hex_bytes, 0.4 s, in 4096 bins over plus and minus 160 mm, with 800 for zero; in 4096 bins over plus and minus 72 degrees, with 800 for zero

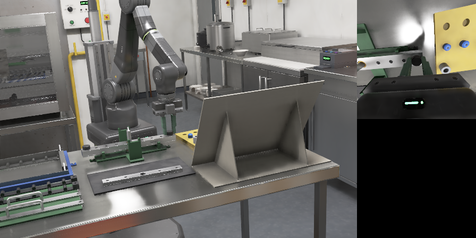R -71 460 1546, 0 100 0, 95 0 33, 26. Base. Camera 524, -2 26 97, 100 8 0

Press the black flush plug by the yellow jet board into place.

8077FD7E0800800800AA3800800800
